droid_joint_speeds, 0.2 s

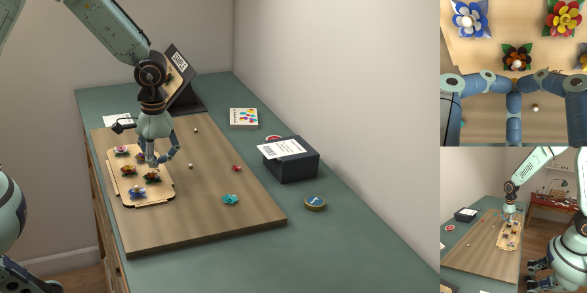R joints 14 17 116 3 39 -76, 402 -103 82, 1 0 -100, 51 86 0, 6, tips 0 -11 132, 10 7 132, -8 5 132. Torso joints 271. Base. Camera 172 -1209 761, 30 82 -49, 94 -33 1

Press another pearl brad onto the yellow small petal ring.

[-0.29, -0.35, 0.64, -0.04, -0.30, 0.31, 1.00, 0.000, 0.000, 0.000, -0.005, -0.002, -0.005, 0.005, -0.002, -0.005, 0.000, 0.000, 0.000, 0.00]
